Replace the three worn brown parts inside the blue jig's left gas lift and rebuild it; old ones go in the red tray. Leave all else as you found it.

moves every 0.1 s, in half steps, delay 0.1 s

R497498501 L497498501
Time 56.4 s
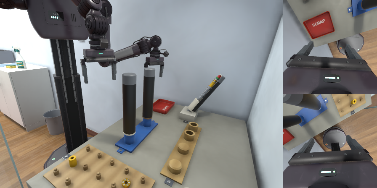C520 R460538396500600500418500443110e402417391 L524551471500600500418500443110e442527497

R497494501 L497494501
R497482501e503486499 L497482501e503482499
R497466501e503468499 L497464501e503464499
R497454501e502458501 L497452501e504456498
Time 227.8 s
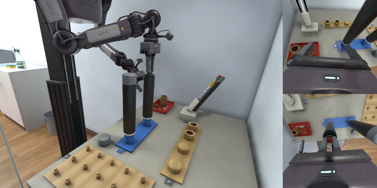C520 R514530414500600500448500414018e427500402 L515563450561557446434500425110e420496536

R496486499
hold
hold
hold
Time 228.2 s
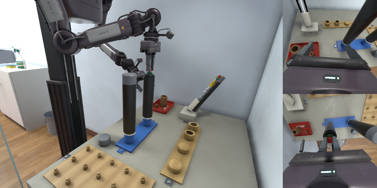C520 R513529414500600500448500414018e427500402 L515563450561557446434500425110e419496537

hold
hold
R498502499
R498504499
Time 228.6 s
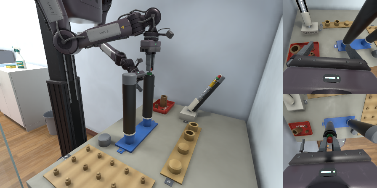C520 R513528414500600500448500414018e428500402 L515563450561557446434500425110e420496536

hold
hold
hold
R498508499
R498512499
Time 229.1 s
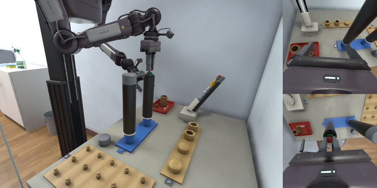C520 R514528414500600500448500414018e428500402 L515563450561557446434500425110e420496536

R497514498
R498508499500500500510
hold
hold
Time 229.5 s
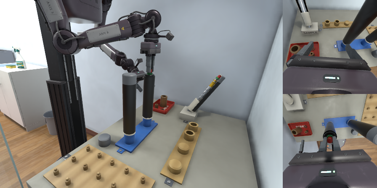C520 R514530414500600500448500414018e428500402 L515563450561557446434500425110e420496536

hold
R497496498
R496486499
R497478501
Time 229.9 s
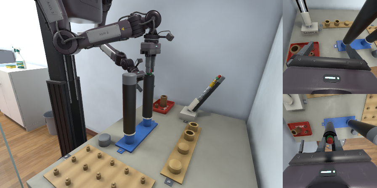C520 R514530414500600500448500414028e428500402 L515563450561557446434500425110e420496536

R497476501
R497478501
R498486499
hold
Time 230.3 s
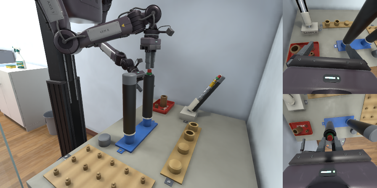C520 R513526414500600500448500414028e429500402 L515563450561557446434500425110e420496536

hold
R497500501500500500472
hold
hold
R498498499
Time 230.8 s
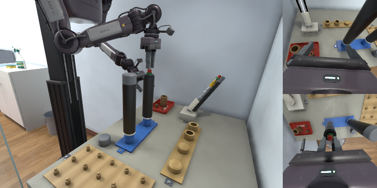C520 R513526414500600500448500414025e429500402 L515563450561557446434500425110e420496536

hold
hold
R497500501
R497508501
R496518499
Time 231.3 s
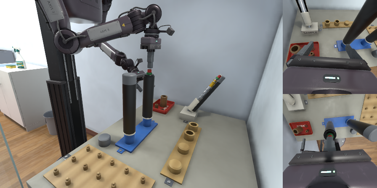C520 R514526414500600500448500414000e429500402 L515563450561557446434500425110e420496536

R496524499
R494532501
R493540500
R494548498
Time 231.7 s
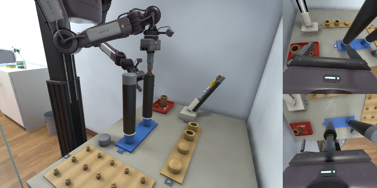C520 R514527415501600500448501414000e428500402 L514563450561557446434500425110e420496536

hold
hold
R492542497
R495532497
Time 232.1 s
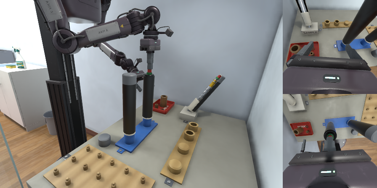C520 R514527415502600500448501414000e429500402 L514563450562557446434500425110e420496536

R495518497
R495502497
R497494498
R498488499500500500528
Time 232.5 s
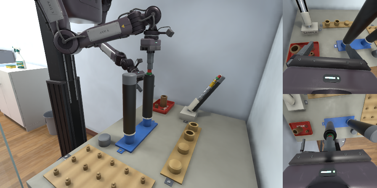C520 R514527414500600500448500414000e429500402 L515563450561557446434500425110e420496536

hold
hold
R496498499
hold
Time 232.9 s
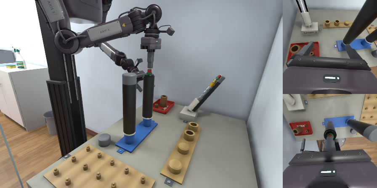C520 R514526414500600500448500414000e429500402 L515563450561557446434500425110e419496537

hold
hold
hold
hold
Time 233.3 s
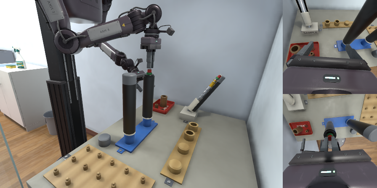C520 R514526414500600500448500414018e429500402 L515563450561557446434500425110e420496536

hold
hold
R498510499
R498520499
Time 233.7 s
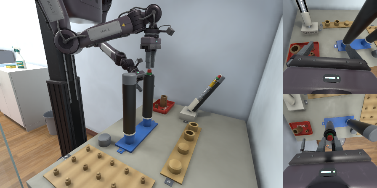C520 R514526414500600500448500414028e429500402 L515563450561557446434500425110e420496536

R497522501
R497520501
R496512499
hold
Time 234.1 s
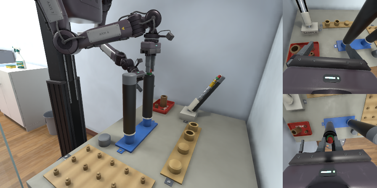C520 R514530414499600500448500414028e428500402 L515563450561557446434500425110e420496536

hold
R498498499501500498472
hold
hold
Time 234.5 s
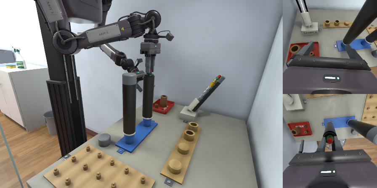C520 R513531414500600500448500414028e427500402 L515563450561557446434500425110e420496536

hold
hold
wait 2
R497496501
R497492501
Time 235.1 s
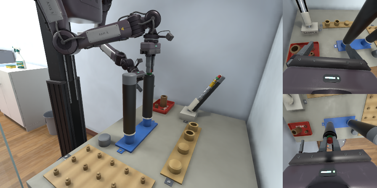C520 R513531414500600500448500414018e427500402 L515563450561557446434500425110e420496536

R498488499
R498486499
hold
R496488502
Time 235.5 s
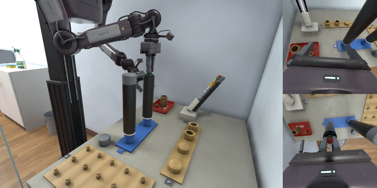C520 R514530414500600501448500414018e427501402 L515563450561557446434500425110e419496537

hold
hold
R499506497
R498508499
